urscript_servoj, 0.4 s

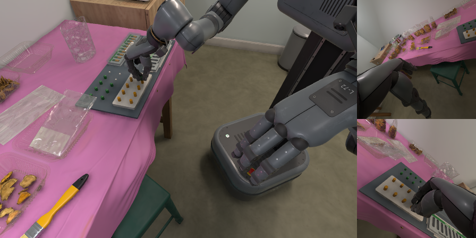R joints 24 21 -36 105 -6 -102 74, 571 -153 788, 1 -1 -100, 81 -59 1, 1, tips 17 38 124, 24 54 124, 6 56 125, -13 40 63. L joints 10 19 3 144 19 -115 17, 449 274 935, 0 0 -100, -100 0 0, 96, tips 17 13 122, 29 -106 123, 6 -107 125, -18 -107 121. Torso joints 557. Camera 652 367 1206, -24 -58 -78, -93 37 1
servoj([0.4157, 0.3606, -0.6242, 1.8330, -0.1037, -1.7825, 1.2906]) # right
rq_move(253) # right
set_thumb([0.017, 0.038, 0.124]) # right
set_index([0.024, 0.054, 0.124]) # right
set_middle([0.006, 0.056, 0.125]) # right
set_ring([-0.013, 0.040, 0.063]) # right
servoj([0.1817, 0.3376, 0.0502, 2.5095, 0.3278, -2.0111, 0.3000]) # left
rq_move(0) # left
set_thumb([0.017, 0.013, 0.122]) # left
set_index([0.029, -0.106, 0.123]) # left
set_middle([0.006, -0.107, 0.125]) # left
set_ring([-0.018, -0.107, 0.121]) # left
set_torso([0.557])

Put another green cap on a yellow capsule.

servoj([0.4038, 0.3607, -0.6311, 1.8209, -0.1108, -1.7617, 1.2985]) # right
rq_move(255) # right
set_thumb([0.017, 0.038, 0.123]) # right
set_index([0.024, 0.054, 0.125]) # right
set_middle([0.006, 0.055, 0.125]) # right
